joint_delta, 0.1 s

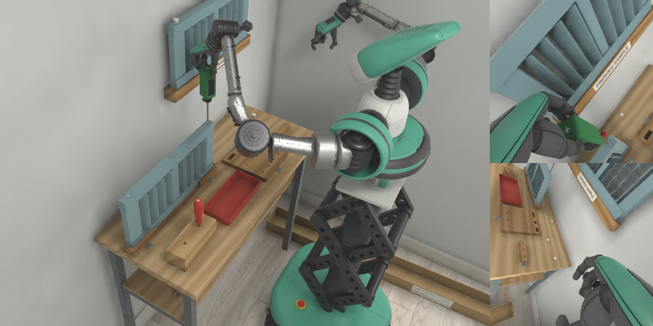R joints 86 96 -71 93 -61 77 131, 402 -479 316, 0 0 -100, 70 71 0, 41, tips 16 9 116, 15 85 118, 6 43 74, -9 40 66, -21 39 59. L joints 94 34 -52 82 70 -96 21, 564 153 461, -3 1 -100, -94 33 3, 36, tips 14 -24 128, 26 -75 127, 4 -76 127, -10 -40 66, -22 -40 59. Torso joints 329. Base. Camera -174 1272 1291, 34 -65 -68, -86 -50 6

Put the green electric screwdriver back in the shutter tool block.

R500501500501501500499499t500500500m500500500r500500500l500500500 L505499503495504496493485t501471493i498515497m500514496r500500500l500500500 B500500500
